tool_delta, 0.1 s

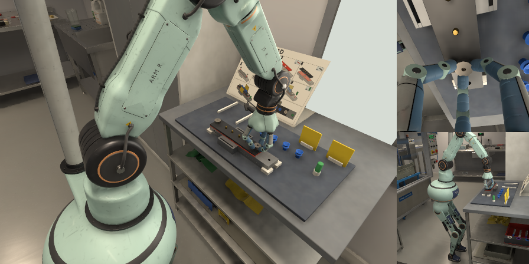R 203 525 583, 0 100 0, 100 0 -5, 19, tips 0 -18 145, 17 11 146, -11 7 145. Base. Camera 597, -1 62 79, 100 2 0

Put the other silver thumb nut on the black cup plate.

R500498501500500557485t500515493i477486486m518491489
